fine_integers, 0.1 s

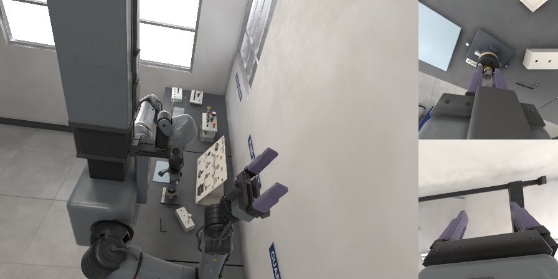R 411 -249 1029, 38 0 92, 3 100 -2, 94. L 209 479 119, 0 0 -100, 34 -94 0, 26. Base. Camera 207 -637 1398, 11 78 -62, 99 -1 17
41069,-24921,102943,-98,3948,-358,9400,20890,47895,11928,-30935,-5420,-35,2568,0,0,0

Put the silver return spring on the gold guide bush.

41065,-24918,102938,-99,3949,-357,9400,20883,47926,11953,-30930,-5417,-32,2861,-5,-3,0
